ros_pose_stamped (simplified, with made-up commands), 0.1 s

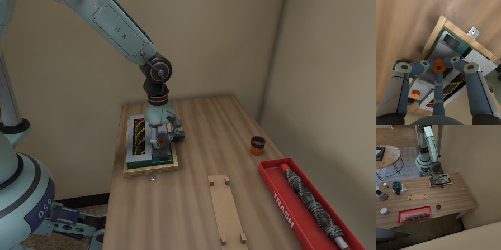R 390 136 67, -1 0 -100, -99 -16 1, 21, tips 0 -18 145, 17 9 146, -15 10 145. Base. Camera 455 -423 517, 3 82 -57, 100 -4 -1
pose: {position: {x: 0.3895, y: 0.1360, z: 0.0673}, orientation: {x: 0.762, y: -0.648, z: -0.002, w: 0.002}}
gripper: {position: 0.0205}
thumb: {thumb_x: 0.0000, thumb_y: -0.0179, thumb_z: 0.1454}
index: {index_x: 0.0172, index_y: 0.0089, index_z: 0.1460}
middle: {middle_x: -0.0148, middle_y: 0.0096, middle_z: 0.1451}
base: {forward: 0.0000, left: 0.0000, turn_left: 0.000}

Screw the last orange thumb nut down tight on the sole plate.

pose: {position: {x: 0.3913, y: 0.1367, z: 0.0653}, orientation: {x: 0.762, y: -0.648, z: -0.002, w: 0.003}}
gripper: {position: 0.0057}
thumb: {thumb_x: 0.0000, thumb_y: -0.0041, thumb_z: 0.1389}
index: {index_x: -0.0027, index_y: -0.0019, index_z: 0.1348}
middle: {middle_x: 0.0020, middle_y: 0.0004, middle_z: 0.1363}
